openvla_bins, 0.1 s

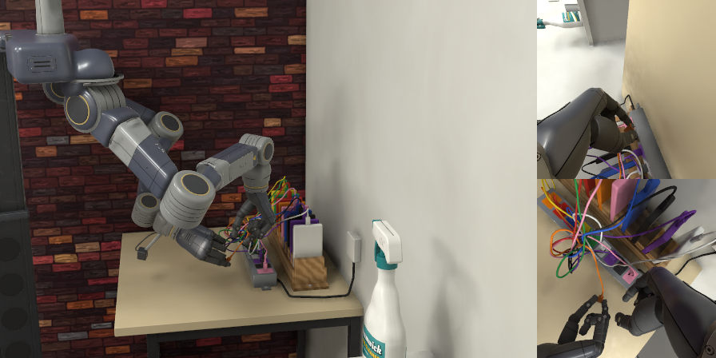R -67 143 1786, -57 81 14, 76 46 46, 10, tips 15 29 125, 15 65 126, 7 43 74, -10 40 66, -21 39 60. L -113 209 1827, 73 43 53, -47 -26 85, 1, tips 15 -35 124, 16 -58 125, 7 -44 66, -10 -41 60, -21 -40 53. Base. Camera 739, -1 -97 -26

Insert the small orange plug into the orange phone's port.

127 133 129 128 128 128 28 128 128 128 128 128 128 128 128 128 128 128 128 128 128 128 127 127 124 129 130 129 0 128 128 128 128 128 128 128 128 128 128 128 128 128 128 128 128 128 128
